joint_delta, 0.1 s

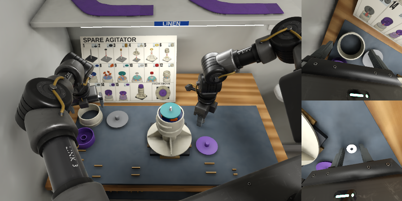R joints 98 16 -128 89 -55 9 -57, 555 -180 24, 0 0 -100, 64 -77 0, 46. L joints 97 15 -128 51 -52 18 -50, 738 263 86, 26 -2 -97, -9 -100 0, 110. Torso joints 696. Base. Camera 27 221 814, 65 -22 -73, -34 -94 -2

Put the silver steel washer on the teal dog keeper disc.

R500500500500500500500474 B500500500
